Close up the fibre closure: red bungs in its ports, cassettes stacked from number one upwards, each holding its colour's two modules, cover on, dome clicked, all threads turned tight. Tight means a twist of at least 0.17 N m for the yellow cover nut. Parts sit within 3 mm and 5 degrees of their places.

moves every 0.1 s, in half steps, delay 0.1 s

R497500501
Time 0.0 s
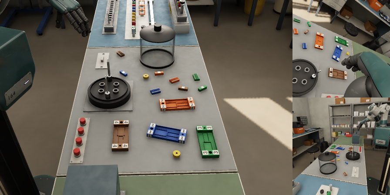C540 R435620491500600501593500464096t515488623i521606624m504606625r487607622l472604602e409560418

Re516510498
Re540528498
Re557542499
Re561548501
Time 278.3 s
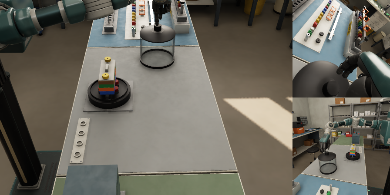C540 R512653571500600500516500599047t515516624i524577626m506578625r491540565l478539559e457596485

R498540499t500505500i500494500m500495500e505542498
R497530501t500504500i500494500m500495500e503534499
R496516500t500504500i500494500m500495500
Rt500504500i500494500m500495500
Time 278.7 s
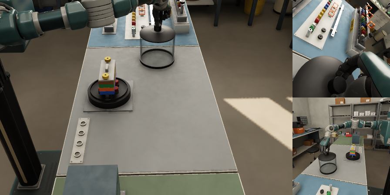C540 R512660571500600500516500599034t515521624i524570626m506572625r491540565l478539559e459603484

R498500499t500504500i500494500m500495500
R498500499t501500500i499498499m500499500
Rt501510498i499493498m500496498r499501499l501500499
R496492498t502522494i498489496m499491496r500500498l501500498
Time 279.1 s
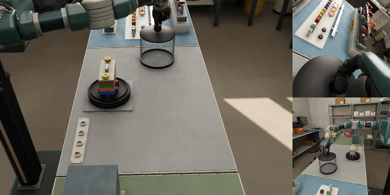C540 R512661571500600499516500599029t515523625i524566626m506568626r491540565l478539559e459604484

R496478498t503529490i498485495m499488495r500500497l501500497
R491450490r500500497e502484486
R478416475500496500500i497484495m500487495r500500497l501500497e500462461
R459392449500494500500t503527491i497483495r500500497e499436429
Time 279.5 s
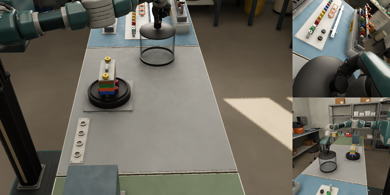C540 R511655569500600499516501599025t515526624i524565626m506567625r490540562l479539556e459602483

R440382423500490500500r500500497l500500498e491424397
R429382405502486501500r500500497l500500498e484428383
R423382398502484501500e475438384
R421392397499486502500r500501498l500501498
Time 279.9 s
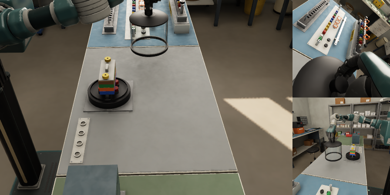C540 R499631553501600500508500600025t515526624i524565626m506567625r491539559l479539553e457587463

R420406399499486502500
R420430401499486502500
R421460401499484502500r499501499l500501499
R421482401499484502500
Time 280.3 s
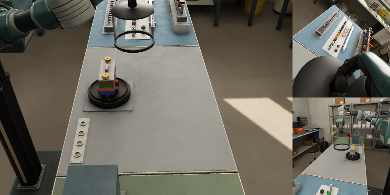C540 R483614531501600500498500600025t514526624i524565626m506567625r491540557l479540552e449578439

R421494401499484502500
R422500404499486502500r500502499l500501500
R425510407499486502500
R438518424499488502500
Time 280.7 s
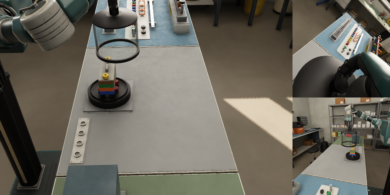C540 R467614510501600500487500599025t514526624i524565626m506567625r490542556l478541551e439581418

R456524447499492502500
R475520473499494502500
R490510493
hold
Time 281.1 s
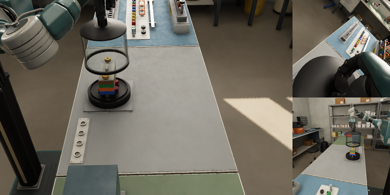C540 R459618499500600500482500598025t514526624i524565626m506567625r490543556l478542551e431586406

R497498503
hold
R495506502500502500500
R494520504500504500500
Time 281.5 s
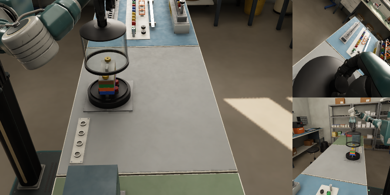C540 R459618499500600500481500598025t514526624i524565626m506567625r490543556l478542551e431586406

R494544504
R497570503
R497590501
R497596503e500534489
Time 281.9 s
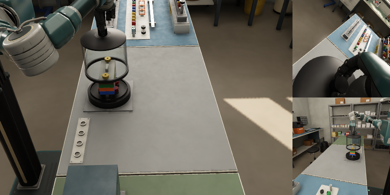C540 R459630500500600500483500599025t514526624i524565626m506567625r490543556l478542551e431590405

R497582503e500528491
R497558503e502520496
R497530503
R497510503
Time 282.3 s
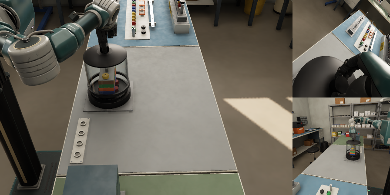C540 R459646500500600500483500599025t514526624i524565626m506567625r490543556l478542551e431596404

hold
hold
hold
R499502502500502500500
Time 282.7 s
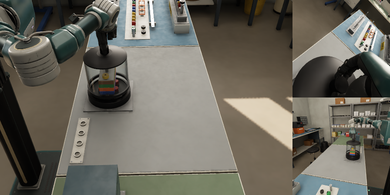C540 R459647500500600500483500599025t514526624i524565626m506567625r490543556l478542551e431597403

R501508503500504500500
R499512502
R499512502
R497514503
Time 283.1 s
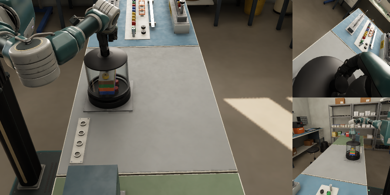C540 R459649500500600500485500599025t514526624i524565626m506567625r490543556l478542551e431597403

R497518503
R497520503
R497522501
R497528501498500499500
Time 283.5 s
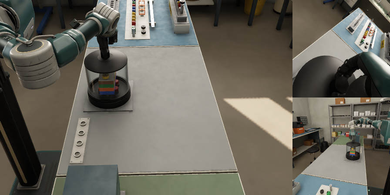C540 R459652500500600501485499599025t514526624i524565626m506566625r490543556l478542551e432599403

R497532501
R497532501
hold
hold
R497516501
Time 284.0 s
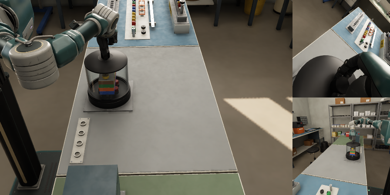C540 R459653500501600500485500599025t514525624i524564625m506565624r490543556l478542551e432599403

R498506499
R498498499
R497490501
R497490501
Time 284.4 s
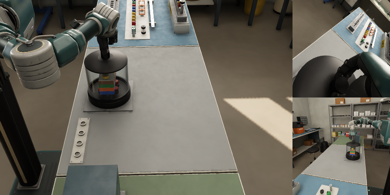C540 R459652500500600500485500599025t514525624i524564626m506566624r490543556l478542551e432599403

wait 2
R497494503t501514497i499492498m500493498
Rt500499500i500499500m500499500
Ri500501500m500501500
Rt500499500i500502500m500501500
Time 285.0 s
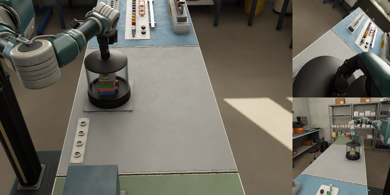C540 R459652500500600500485500599027t514524624i525565626m506567625r490543556l478542551e432599403

Rt500499499i500502499m500502499
Rt500498499i500503499m500502499
Rt501493500i499510500m500509500r500500503l501498502
Rt501495500i499509500m500508500r500499504l501498503
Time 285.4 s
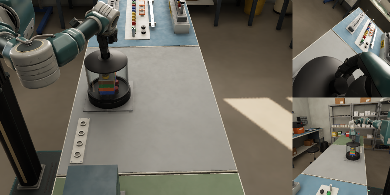C540 R459651500500600500485500599032t514522624i525568625m506569625r490543556l478542551e432598403

Ri499505500m500504501r500498507l500498506
hold
R497494501t500501500m500499500r500500504l500499503
R499482502r500500502l501500502
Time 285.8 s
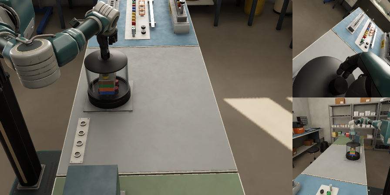C540 R459651500500600500485500599044t515517624i524576626m506576626r490541563l478539557e432598403

R499460502t500495501i500506500m500506500r500500502l501500502
R497436501t500489501i500511500m500512500
R494424493t500487500i500512500m500513500r500499501
R490428478
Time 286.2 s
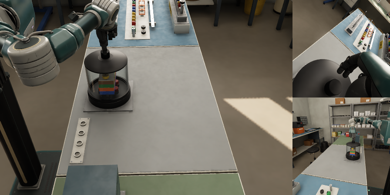C540 R459643500500600500485500599054t515513625i524581626m506581625r490541565l479539559e431596403

R484446453r500500501
R478468431t500499500
R474488421
R474496421
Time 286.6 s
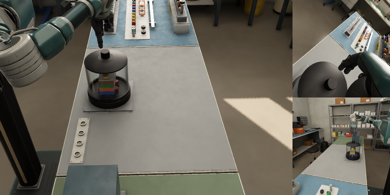C540 R456632490500600500485500599070t515504624i524589626m506589625r490540566l479539559e423594397

R478500436
R485500456
R491500476
hold
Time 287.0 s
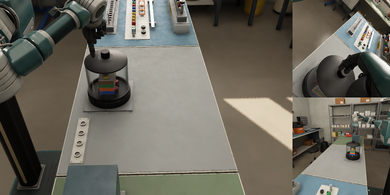C540 R452631476500600500485500599070t515504624i524589626m506590625r490540566l479539559e411599390

hold
hold
hold
hold
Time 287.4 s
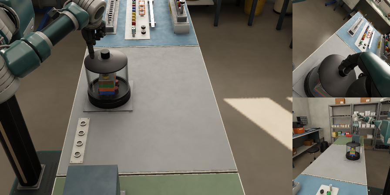C540 R452631475500600500485500599070t515504624i524589626m506590625r490540566l479539559e410599389

hold
hold
hold
hold
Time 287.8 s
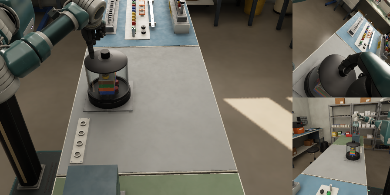C540 R452631474500600500485500599070t515504624i524589626m506590625r490540566l479539559e410599389

hold
hold
hold
hold
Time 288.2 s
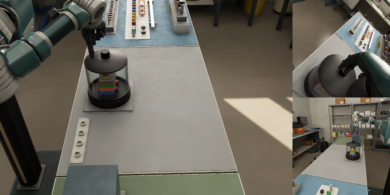C540 R452631474500600500485500599070t515504624i524589626m506590625r490540566l479539559e410599389

done
